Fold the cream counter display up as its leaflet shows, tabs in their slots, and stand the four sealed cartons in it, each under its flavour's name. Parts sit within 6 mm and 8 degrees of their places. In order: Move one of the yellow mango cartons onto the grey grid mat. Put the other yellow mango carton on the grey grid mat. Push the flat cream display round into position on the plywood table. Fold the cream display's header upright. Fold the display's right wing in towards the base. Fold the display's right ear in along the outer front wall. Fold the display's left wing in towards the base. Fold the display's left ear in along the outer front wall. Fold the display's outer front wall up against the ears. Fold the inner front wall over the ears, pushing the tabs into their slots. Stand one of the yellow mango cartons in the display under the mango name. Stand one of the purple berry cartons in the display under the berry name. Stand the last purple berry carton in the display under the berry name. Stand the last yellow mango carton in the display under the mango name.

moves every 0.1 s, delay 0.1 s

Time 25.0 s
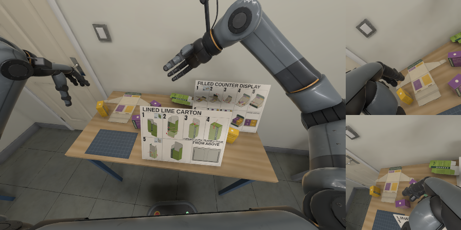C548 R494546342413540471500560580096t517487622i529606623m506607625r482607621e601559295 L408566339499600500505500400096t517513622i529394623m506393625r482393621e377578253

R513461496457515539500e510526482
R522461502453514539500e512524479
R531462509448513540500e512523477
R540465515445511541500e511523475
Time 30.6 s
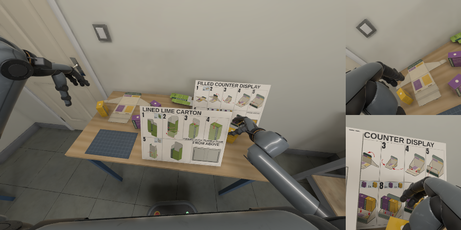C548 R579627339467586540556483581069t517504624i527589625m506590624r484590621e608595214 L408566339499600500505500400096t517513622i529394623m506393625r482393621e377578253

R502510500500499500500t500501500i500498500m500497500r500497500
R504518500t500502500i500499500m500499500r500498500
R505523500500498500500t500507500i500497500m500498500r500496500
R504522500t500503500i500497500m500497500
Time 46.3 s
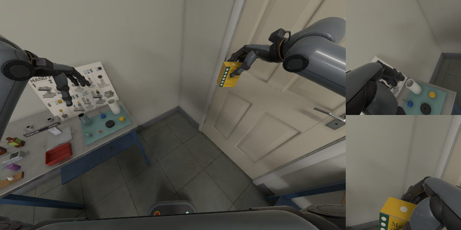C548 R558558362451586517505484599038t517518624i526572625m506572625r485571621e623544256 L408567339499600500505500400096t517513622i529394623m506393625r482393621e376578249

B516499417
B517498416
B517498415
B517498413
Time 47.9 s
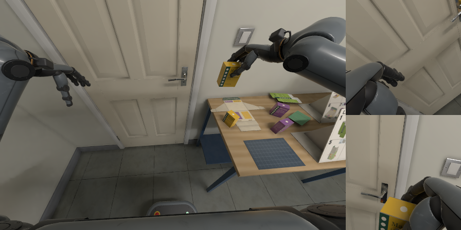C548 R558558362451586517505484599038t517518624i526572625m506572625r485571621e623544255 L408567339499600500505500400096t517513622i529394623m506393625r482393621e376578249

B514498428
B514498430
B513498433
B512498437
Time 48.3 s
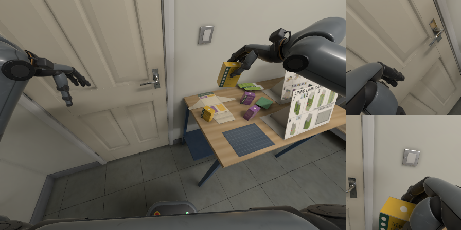C548 R558558362451586517505484599038t517518624i526572625m506572625r485571621e623544255 L408567339499600500505500400096t517513622i529394623m506393625r482393621e376578249

B512498441
R499499499 B511498443
B510499447
B509499452
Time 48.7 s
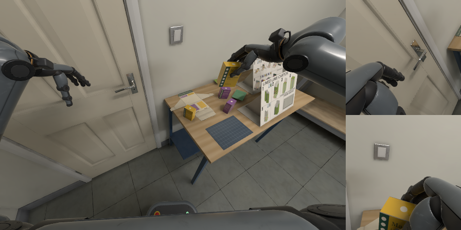C548 R558558362451586517505484599038t517518624i526572625m506572625r485571621e623543255 L408567339499600500505500400096t517513622i529394623m506393625r482393621e377578250

R499499499 B509499455
L499500499 B508499459
L499500499 B507499463
B505499468
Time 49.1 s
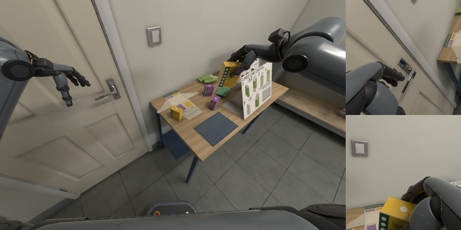C548 R558558362451586517505484599038t517518624i526572625m506572625r485571621e623543254 L408567339499600500505500400096t517513622i529394623m506393625r482393621e377578251

B505499472
B504499476
R499499500 B503499480
B502499486
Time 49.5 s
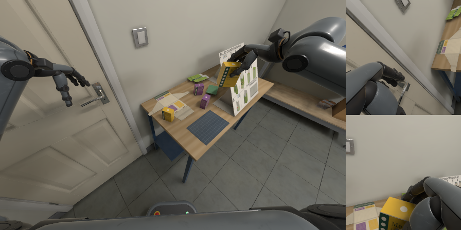C548 R558558362451586517505484599038t517518624i526572625m506572625r485571621e624543254 L408567339499600500505500400096t517513622i529394623m506393625r482393621e377579252

R499499500 L499499499 B502499491
hold
L499500499
hold
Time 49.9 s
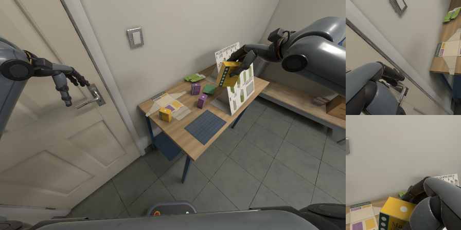C548 R557557362451586517505484599038t517518624i526572625m506572625r485571621e624543253 L408566338499600500505500400096t517513622i529394623m506393625r482393621e377579253

hold
hold
hold
R501507500500499500500
R503517501
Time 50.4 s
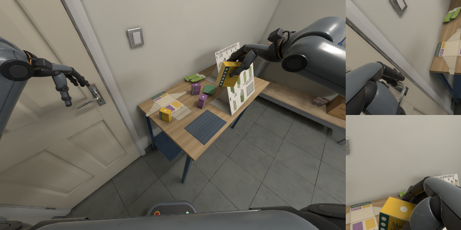C548 R557557362451586517505484599038t517518624i526572625m506572625r485571621e624543253 L408567338499600500505500400096t517513622i529394623m506393625r482393621e377579253

R506532502500497500500
R509546503500496500500
R510552504500495500500
R510553504500495500500
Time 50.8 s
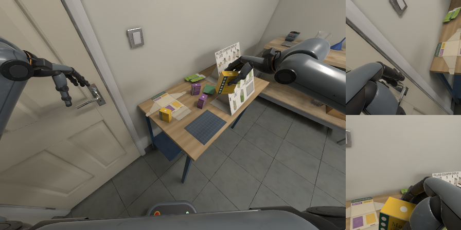C548 R560571363451586515501484599038t517518624i526572625m506572625r485571621e625549252 L408567338499600500505500400096t517513622i529394623m506393625r482393621e377579253

R510555504500495500500e499521500
R509557504500495500500 L499500499
R509557504500495500500
R510558504500495500500
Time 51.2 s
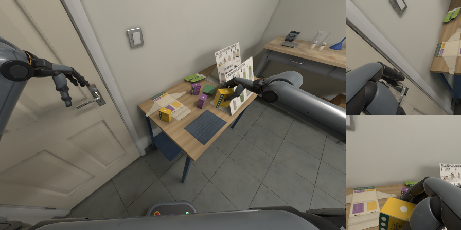C548 R564595364450586511493484598038t517518624i526572625m506572625r485571621e624560252 L408567338499600500505500400096t517513622i529394623m506393625r482393621e377579253

R511558504500495500500
R511558503500495499500
R510555503500495499500
R508550503500496500500
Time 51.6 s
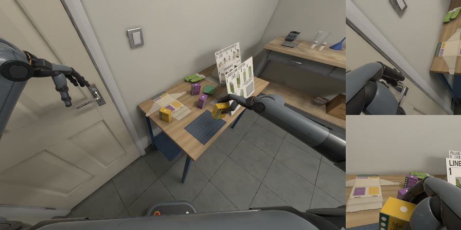C548 R568620366449586506485484597038t517518624i526572625m506572625r485571621e621573253 L408567338499600500505500400096t517513622i529394623m506393625r482393621e377579253

R505540502
R503528500501499499500
R502518499
R501512500
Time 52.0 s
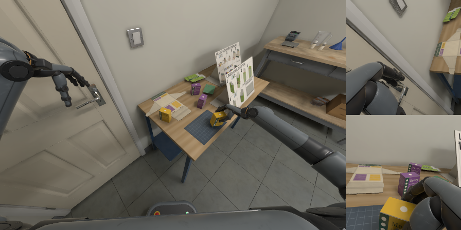C548 R570638366449586505481483597038t517518624i526572625m506572625r485571621e617583255 L408567338499600500505500400096t517513622i529394623m506393625r482393621e377579252

R500506500
R500503500
hold
hold
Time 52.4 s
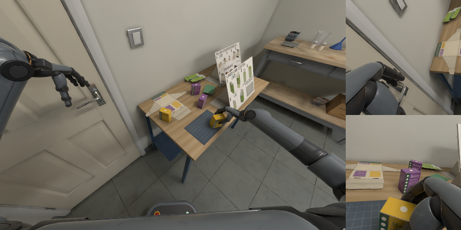C548 R571642366449586505480483597038t517518624i526572625m506572625r485571621e616585256 L408567338499600500505500400096t517513622i529394623m506393625r482393621e377579253

hold
R500500500
R500501500
R500502500
R500500500 B500500500
hold
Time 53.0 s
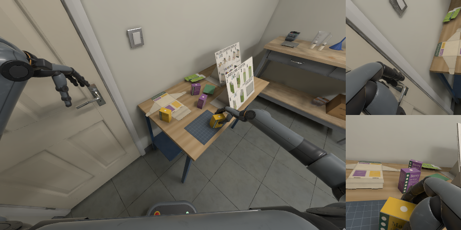C548 R571642367449586505481483597038t517518624i526572625m506572625r485571621e616585256 L408567338499600500505500400096t517513622i529394623m506393625r482393621e377579253

hold
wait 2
Rt502514498i500493499m500497499r500497499
hold
hold
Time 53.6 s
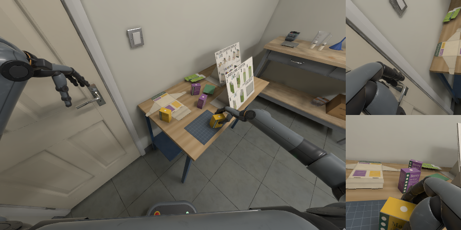C548 R571642367449586505481483597038t517518624i526572625m506572625r485571621e616585256 L408567338499600500505500400096t517513622i529394623m506393625r482393621e377579253

Rt501513498i500492499r500498500
Rt500506499i500496499m500499499r500499500
Rt499500500i500500499m500501500r500501500
Rt500499500i500501500
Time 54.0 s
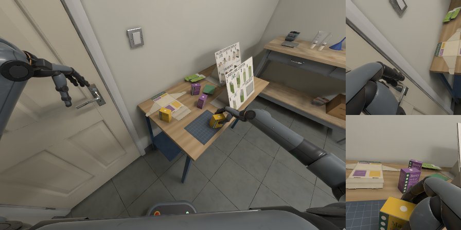C548 R571642367449586505481483597038t518518624i526572625m506572624r485571621e616585256 L408567338499600500505500400096t517513622i529394623m506393625r482393621e377579253

Rt500499500i500502500m500502500r500502500
Rt500498500i500502500m500502500r500502500
Rt500497500i500503500m500504500r500504500
Rt500495500i501506500m500506500r499507500
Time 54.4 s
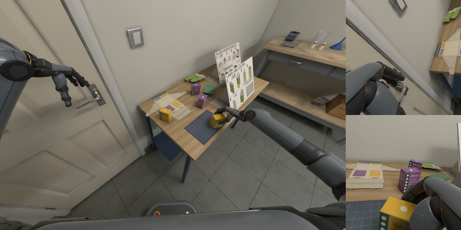C548 R571642367449586505481483597042t518516624i526575625m506574624r485573621e616585256 L408567338499600500505500400096t517513622i529394623m506393625r482393621e377579253

Rt500498500i500505500
hold
Rt499501500
Rt499497500i500504500m500505500r500505500
Rm500504500
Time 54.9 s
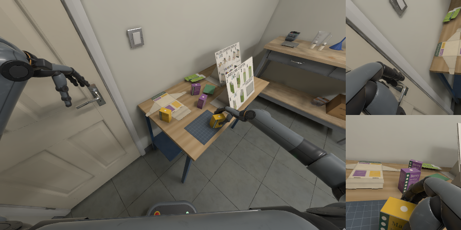C548 R571642367449586505481483597051t517513624i527580625m506580624r484580621e616585256 L408567338499600500505500400096t517513622i529394623m506393625r482393621e377579253

hold
Rt500499500i500501500r500501500
Rt500497500i500503500m500503500r500503500
hold
Ri500502500r500502500
hold
R500496500t500498500i500501500m500502500r500501500
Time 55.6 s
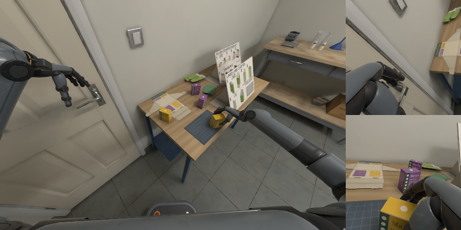C548 R571642367449586505481483597062t517507624i527586625m506586624r484587621e616585256 L408567338499600500505500400096t517513622i529394623m506393625r482393621e377579253

R500490500
R500481500
R500473500i500501500r500501500
R498465500i500501500r500501500
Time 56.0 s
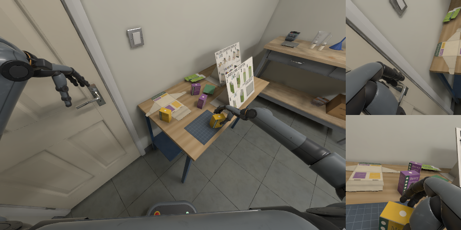C548 R571638367449586505481483597065t516506624i527587625m506588624r484587621e617583256 L408567338499600500505500400096t517513622i529394623m506393625r482393621e377579253

R495460500499501500500t500499500i500501500r500501500
R483464502499504497500i500501500m500501500r500501500
R467475504500507494500
R454487505500510493500
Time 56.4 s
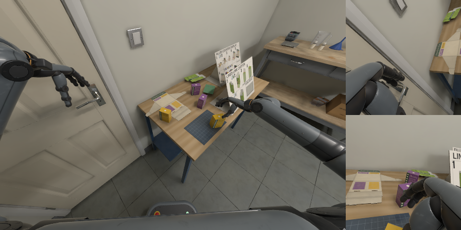C548 R567623367451587506483484597066t516505624i527588625m506588624r484588621e620575256 L408567338499600500505500400096t517513622i529394623m506393625r482393621e377579253

R447495506500512492500
R445499508501513492500
R445499508501513491500
R444499508501513491500i500501500r500501500
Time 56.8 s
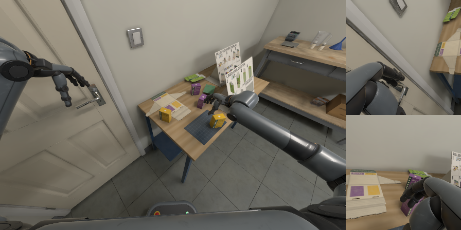C548 R547619370463592512497486599067t516505624i527588625m506589624r484589621e613585263 L408567338499600500505500400096t517513622i529394623m506393625r482393621e377579253

R441499508501513490500
R439500509501514490500
R438501509500514490500
R438503508500513490500t500499500m500501500
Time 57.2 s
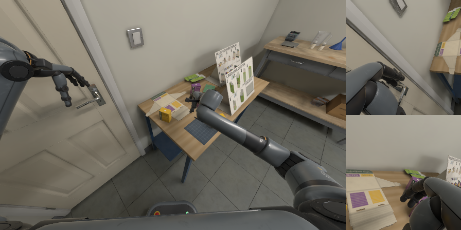C548 R522619374480596519515484598067t516505624i527589625m506589624r484589621e593597280 L408567338499600500505500400096t517513622i529394623m506393625r482393621e377579253

R440508508499513490500
R444512508498513491500e434493529
R449514507498511492500e438488522
R460512506498509493500
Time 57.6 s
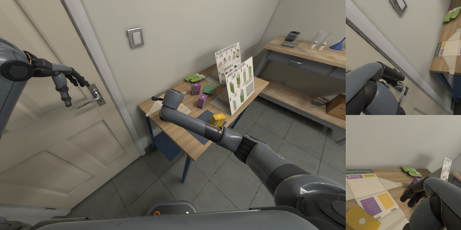C548 R497622378498598519532482593068t516504624i527589625m506590624r484589621e564597296 L408567338499600500505500400096t517513622i529394623m506393625r482393621e377579253

R473509503499506496500
R486505501500503498500
R496502501
hold
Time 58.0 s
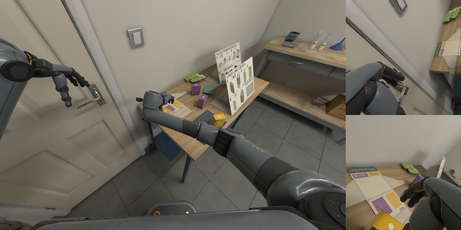C548 R484627379508598517540481590068t516504624i527589625m506590624r484589621e547594299 L408567338499600500505500400096t517513622i529394623m506393625r482393621e378579253

hold
hold
R500506500t501501500i500499500m500499500
R500512500t501505500i500496500m500498500r500497500
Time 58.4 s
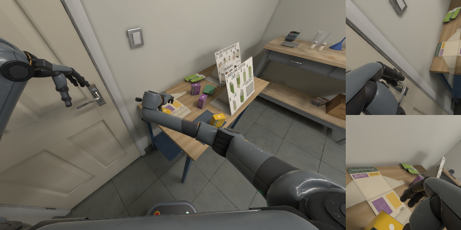C548 R484627379508598518540481590068t516504624i527589625m506590624r484589621e547593299 L408567338499600500505500400096t517513622i529394623m506393625r482393621e377579253

R500518501500501500500t500503500i500497500m500496500
R500521501t500503500i500498500m500498500r501494500
R500520500t500501500i500498500m500498500r500498500
R500516500t500503500i500495500m500495500r500495500
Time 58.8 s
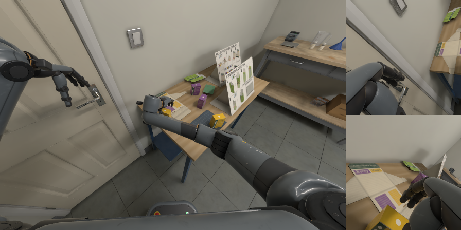C548 R484634380508598517541481589062t517508624i527586625m506587624r484586621e545595298 L408567338499600500505500400096t517513622i529394623m506393625r482393621e377579253

R500511500t500503500i500495500r500495500
R500506500t500504500i500495500m500495500
R500503500t500504500i500495500m500495500r500495500
Rt500504500i500495500m500495500r500495500
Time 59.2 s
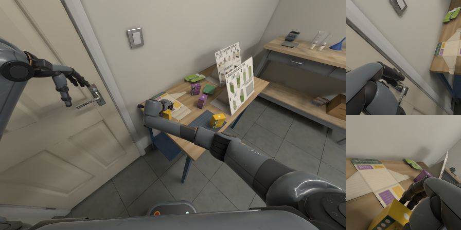C548 R484639380508598517541481589054t517511624i527581625m506582624r484580621e545596297 L408567338499600500505500400096t517513622i529394623m506393625r482393621e377579253

Rt500504500i500495500m500495500r500495500
Rt500504500i500495500m500495500r500495500
Rt500504500i500495500m500495500r500495500
Rt500504500i500495500m500496500r500495500
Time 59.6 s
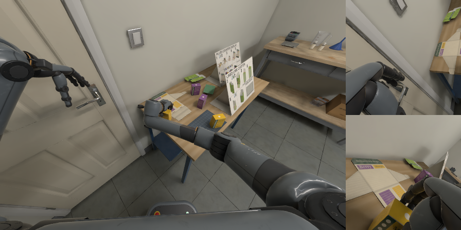C548 R484639380508598517541481589043t517515624i526575625m506576624r485575621e545596297 L408567338499600500505500400096t517513622i529394623m506393625r482393621e377579253

Rt500500499i500495500m500496500r500501500
Ri500501500m500495500r500501500
Rt500505499i500499499m500501500r500499500
Rt500512499i500496499m500500499
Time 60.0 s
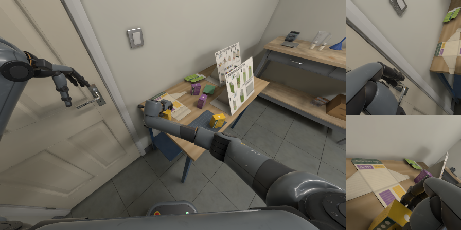C548 R484639380508598517541481589040t517514623i526571625m506571625r485574621e545596297 L408567338499600500505500400096t517513622i529394623m506393625r482393621e377579253

Rt501516498i499493499m500499499
Ri499492499m500496499r500497499
hold
hold
R500496500
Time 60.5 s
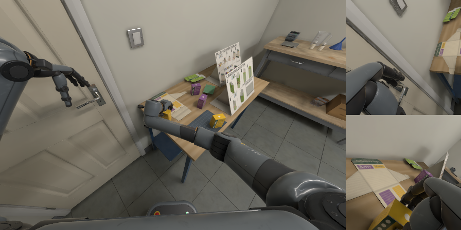C548 R484639380508598517541481589038t517518623i526572625m506572624r485572621e545596297 L408567338499600500505500400096t517513622i529394623m506393625r482393621e377579253

R501491500t501514498r500498500
R507485500
R516482501e518497504
R532482503
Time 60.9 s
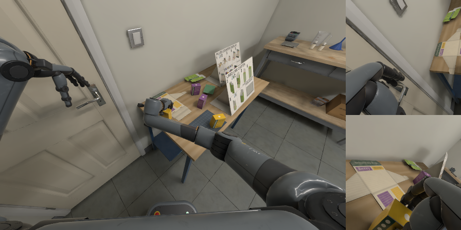C548 R485636380508598518541481589038t517517623i526571625m506572624r485572621e546596297 L408567338499600500505500400096t517513622i529394623m506393625r482393621e377579253

R545483504499499500500
R554485504
R557487505500499500500e546500492
R559488505e546497490
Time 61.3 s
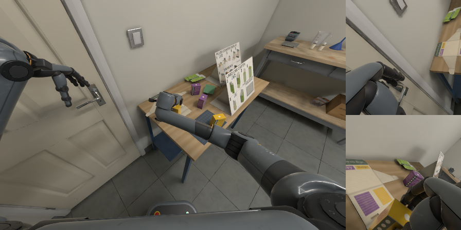C548 R502629381507598517540482590038t517517623i526572625m506572624r485572621e561597297 L408567338499600500505500400096t517513622i529394623m506393625r482393621e377579253

R558489505e543496488
R559492505500499500500e541496485
R559497505e538495483
R558503505e535494481
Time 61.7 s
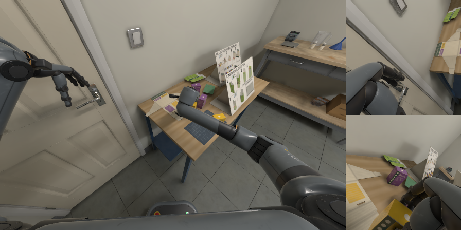C548 R528624384507598517538481590038t517517623i526572625m506572624r485572621e581595291 L408567338499600500505500400096t517513622i529394623m506393625r482393621e377579253

R557509505e531495480
R554515505e527496480
R547519504500499499500e522497482
R534521503
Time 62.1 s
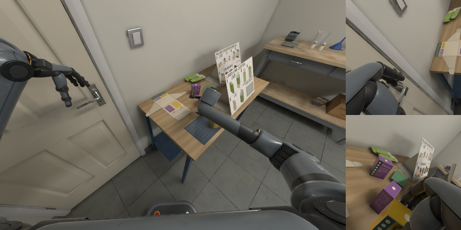C548 R553628386507598517538481591038t517517623i526572625m506572624r485572621e595593283 L408567338499600500505500400096t517513622i529394623m506393625r482393621e377579253

R520521502
R508516501
R502513500
R500507499
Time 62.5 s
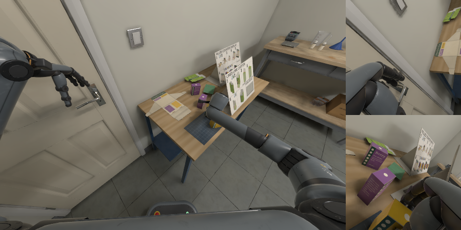C548 R563637387507598517537481591038t517517623i526572625m506572624r485572621e598593279 L408567338499600500505500400096t517513622i529394623m506393625r482393621e377579253

R500504499
hold
hold
hold
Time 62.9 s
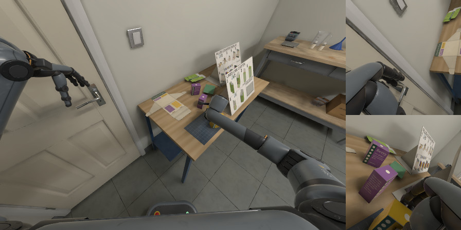C548 R563639387507598517537481591038t517518623i526572625m506572624r485572621e597594278 L408567338499600500505500400096t517513622i529394623m506393625r482393621e377579253

L502503502t500499500i500501500m500501500r500501500
Rt501510499i500494499m500497499 L505507504t500498501i500502501m500503500r500503500
R500501500t500503500i500498500m500499500r500499500 L510513507499500500500t500495501i500503501m500502500r500504500
Rt500499500i500501500m500501500r500501500 L514519510i500504501m500502500r500502500
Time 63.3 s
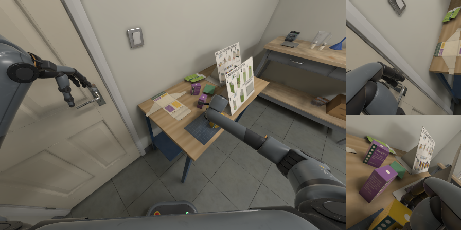C548 R563639387507598517537481591038t517517624i526572625m506572624r485572621e598594278 L409569340499600500505500400096t517511622i529395624m506395625r482395621e377579253

Rt500499500m500502500r500502500 L516522512499500500500t500495501r500503500
Rt500501500m500501500r500501500 L516523513499500500500t500490502i500505501m500503500r501506500
Rt500500499i500501500r500501500 L516524513498500499500t500497500i500504500m500505500r500505500
R500499500t500498500i500503500m500502500r500503500 L517524513t500496500i500504500m500505500r500505500
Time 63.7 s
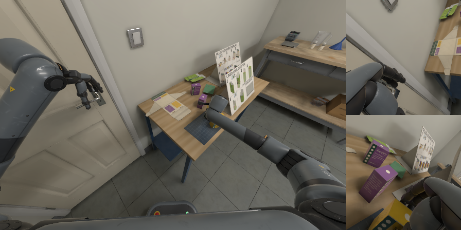C548 R563639387507598517537481591041t517516624i526573625m506574624r485574621e597594278 L416578345499600497505498400087t517503624i528401625m506397625r483401621e379580255

R500494500t500491500i501511500m500509500r499510500 L518525514499500500500i500503499m500505500r500504500
R500487500t500497500i500505500m500504500r500504500 L518525514499499500500t500496500i500504500m500505500r500505500
R500479500t500494500i501507500m500507500r499507500 L518524513499499499500i500504500m500505500r500505500
R500474500t500499500i500502500m500503500r500502500 L518525513499500499500t500495500i500505500m500505500r500505500
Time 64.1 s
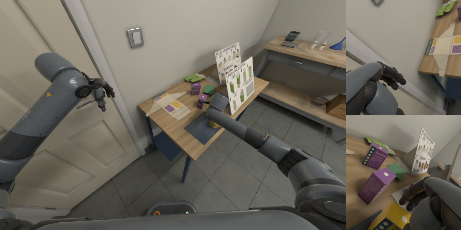C548 R563636387507598517537481591053t517511623i527581625m506580625r484580621e598594279 L423589351499600495505495400078t517500624i528406625m506404624r483406621e381583259

R500477500t500493500i501507500m500508500r499508500e505491503 L517524513499500500500t500496500i500504500m500505500r500504500
R499484500500499501500t500499500i500502500m500503500r500502500e505492502 L516523513499500500500t500496500i500504500m500505500r500505500
R497492499500497501500t500494500i501506500m500507500r499506500 L517524513499500500500t500496500i500505500m500505500r500505500
R493497499499495500500t500498500i500502500m500503500r500503500 L518525513499500499500t500496500m500505500r500505500
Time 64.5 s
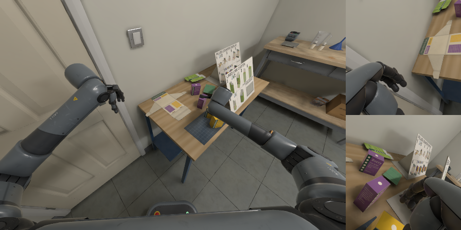C548 R562627387506598518536481591063t517506623i527586625m506586625r484586621e600590280 L431600356500600493505493400068t517495624i527411625m506410624r484412621e385586264

R485500499498489499500t500493500i501507500m500507500r499508500 L518525513499500499500t500496500i500505500m500505500r500505500
R477500499498482499500t500498500i500503500m500502500r500503500 L518526514498500500500t500496500i500505500m500505500r500505500
R470500498497477499500t500495500i500505500m500505500r500505500 L518526514t500496500i500505500m500505500r500505500
R467499498497474499500 L518525513499500500500t499496500i500505500m500505500r500505500
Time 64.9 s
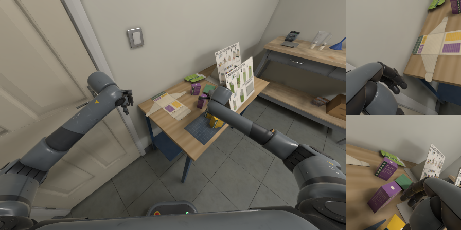C548 R555627386504599516517483597073t517501624i528592625m506592625r483592621e601589280 L439611362500599490505490401057t517491624i527417625m506416625r484418621e391590269

R466499498497473500500t500497500i500503500m500504500 L518524513499500499500t499496500i500505500m500505500r500505500
R465499497496472500500t500498500i500503500r500502499 L517525513499500499500t500496500i500505500m500505500r500505500
R466500497496473499500m500502500 L517524513499500500500t500496500i500505500m500505500r500504500
R467499498497474500500t500498500m500502500r500502500e496486515 L516523512499500500500t500494500i500505500m500505500r500505500
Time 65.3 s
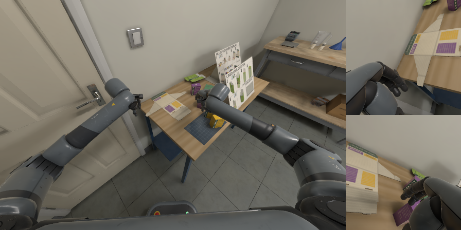C548 R539627385500599512476489597081t516498624i528596625m506596625r483595621e600586283 L446622368500599488505488401047t517486624i526423625m506422625r485424621e397593274

R466500498497474500500 L516522512499500499500t500496500i500505500m500505500r500504500
R466500498497474500500t500498500i500501500m500502500r500502500 L515521510t500496500i500504500m500505500r500504500
R464502498496473499500 L512516508500500500500t500496500m500504500
R465505498496473499500t500497500i500503500m500503500r500503500 L507509505t500495500
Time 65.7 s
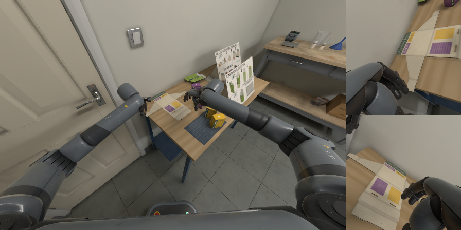C548 R525627384497600506441494580085t516495623i528597625m506598625r483597621e597580290 L453631373501599486505486401036t517481624i526429625m506428625r485429621e404595279

R464515498497473499500 L503504502t500495499i500503499
R465524498498473498500t501498500i500503500m500503500r500503500 Lt501488497i499507498m500504499
R468529497499475498500t501498500i500502500m500503500r500503500 Lt500499500i500500501m500501500
R471528498499478498500i500502500m500503500 Li500498501m500499500
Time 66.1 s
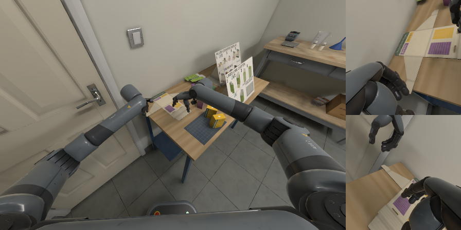C548 R509635383498600501414498550092t517493623i529601625m506601625r483601621e586579299 L454633374500599487505487401023t517472622i525434623m506432624r485430621e406596280

R480521499499484498500r500502500
R487513499500490499500t500499500i500501500
R495507499 Li500499500
R499502499500499500500
